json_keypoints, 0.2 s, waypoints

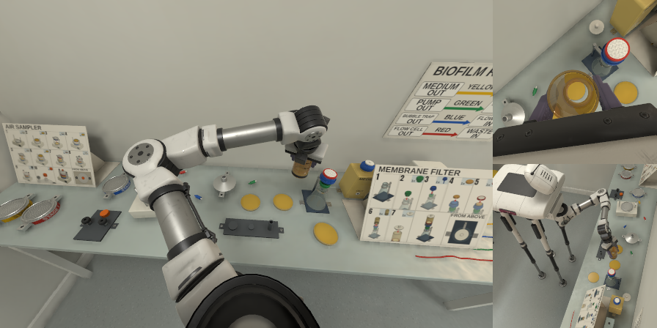R 703 -157 269, 45 -22 -87, -45 -89 0, 58. Base. Camera 253 7 648, 74 6 -67, 8 -100 0
{"arm": {"points": [649.7, -129.9, 372.7, 720.7, -121.7, 268.6, 685.8, -191.5, 268.6]}, "base": [0.0, 0.0, 0.000]}

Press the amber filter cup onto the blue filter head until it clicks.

{"arm": {"points": [624.6, -173.1, 377.5, 694.5, -173.1, 274.2, 661.0, -232.5, 274.1]}, "base": [-0.1, 0.1, 0.000]}
